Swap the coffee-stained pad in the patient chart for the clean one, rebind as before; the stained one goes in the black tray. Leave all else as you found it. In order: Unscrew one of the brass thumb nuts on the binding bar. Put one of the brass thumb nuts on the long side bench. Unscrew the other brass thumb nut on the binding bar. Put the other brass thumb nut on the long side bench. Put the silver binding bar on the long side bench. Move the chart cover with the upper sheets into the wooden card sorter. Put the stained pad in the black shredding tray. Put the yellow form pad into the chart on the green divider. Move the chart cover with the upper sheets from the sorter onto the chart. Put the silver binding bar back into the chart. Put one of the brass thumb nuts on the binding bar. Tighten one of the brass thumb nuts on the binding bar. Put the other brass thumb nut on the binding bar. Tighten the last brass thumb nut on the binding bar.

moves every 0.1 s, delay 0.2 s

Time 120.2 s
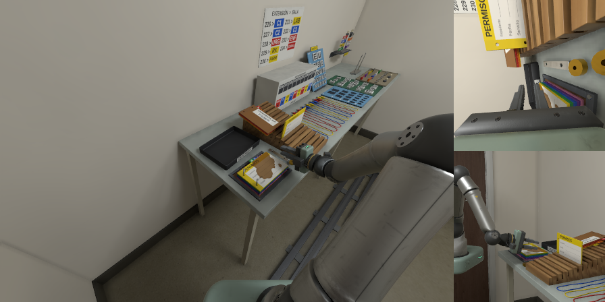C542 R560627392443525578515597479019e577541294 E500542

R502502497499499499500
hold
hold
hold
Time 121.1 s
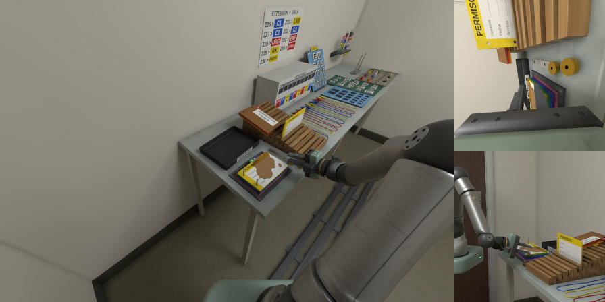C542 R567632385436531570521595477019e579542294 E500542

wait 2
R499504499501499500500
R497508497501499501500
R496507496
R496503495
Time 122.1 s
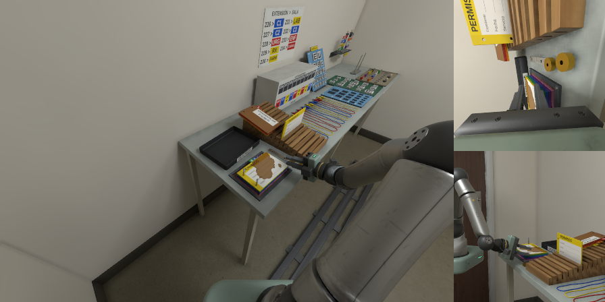C542 R565634384436530570521595478019e580543295 E500542

R502496495
R503499494
R503502495
R503504497
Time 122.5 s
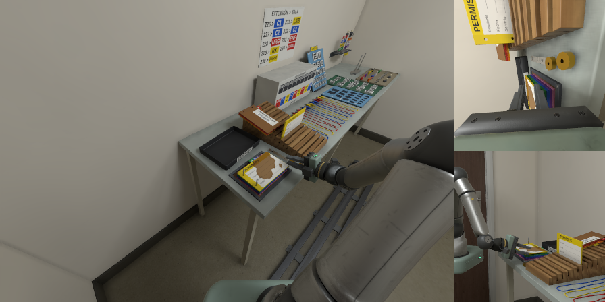C542 R566633382436530570521595478019e580542293 E500542

R506503497
R508501497
R507501493
R504502488
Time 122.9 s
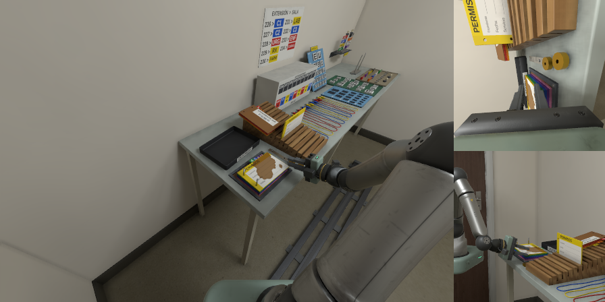C542 R567634382436530570521595478019e581543294 E500542

R498504482
R492506480
R492505485
R495503492
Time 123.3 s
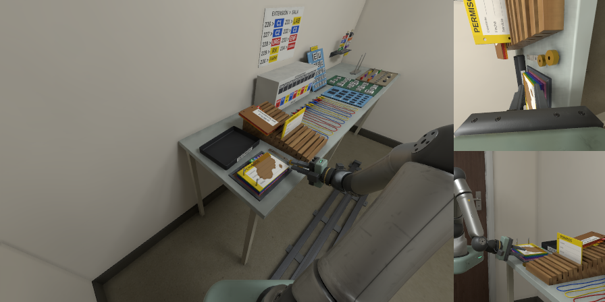C542 R569635376435530570521595478019e581542292 E500542

R498502497
hold
R500500500
hold
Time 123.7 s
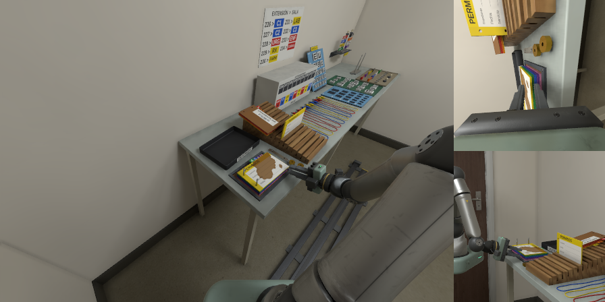C542 R567637372436530570521595478019e581541290 E500542

R499500500
R496502504
R493504508499500499500
R493504508
R494501506
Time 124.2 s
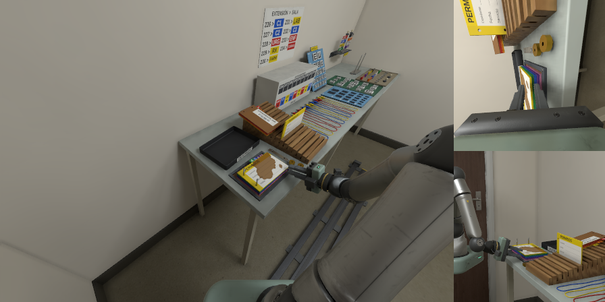C542 R565637373435530570521595478019e581542291 E500542

R496500504
R497500503
R499498501
R500495501
